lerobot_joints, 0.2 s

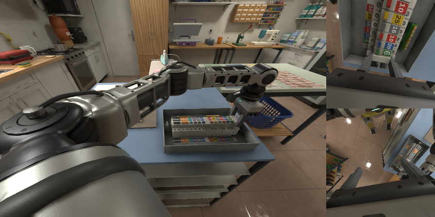R joints 159 17 -106 84 -26 105 -114, 279 -42 443, 0 0 -100, 0 100 0, 110. L joints 86 16 -84 58 84 -92 2, 570 107 75, 1 0 -100, 64 77 0, 43. Torso joints 448. Base. Head 48 39. Camera 97 64 423, 52 58 -63, 74 -67 0
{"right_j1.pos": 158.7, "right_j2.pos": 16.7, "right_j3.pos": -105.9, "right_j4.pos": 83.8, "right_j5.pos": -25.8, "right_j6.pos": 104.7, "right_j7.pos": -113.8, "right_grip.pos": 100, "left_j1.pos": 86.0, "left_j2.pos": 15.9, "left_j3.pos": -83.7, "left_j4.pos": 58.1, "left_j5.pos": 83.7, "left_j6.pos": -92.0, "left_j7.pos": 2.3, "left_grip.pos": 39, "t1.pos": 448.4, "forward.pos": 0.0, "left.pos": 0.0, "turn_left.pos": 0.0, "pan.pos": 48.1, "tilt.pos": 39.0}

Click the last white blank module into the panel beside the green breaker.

{"right_j1.pos": 158.6, "right_j2.pos": 16.7, "right_j3.pos": -105.9, "right_j4.pos": 83.7, "right_j5.pos": -25.9, "right_j6.pos": 104.7, "right_j7.pos": -113.9, "right_grip.pos": 100, "left_j1.pos": 85.0, "left_j2.pos": 15.5, "left_j3.pos": -83.9, "left_j4.pos": 57.4, "left_j5.pos": 83.1, "left_j6.pos": -91.1, "left_j7.pos": 1.9, "left_grip.pos": 31, "t1.pos": 448.4, "forward.pos": -0.1, "left.pos": 0.0, "turn_left.pos": 0.0, "pan.pos": 48.1, "tilt.pos": 38.9}
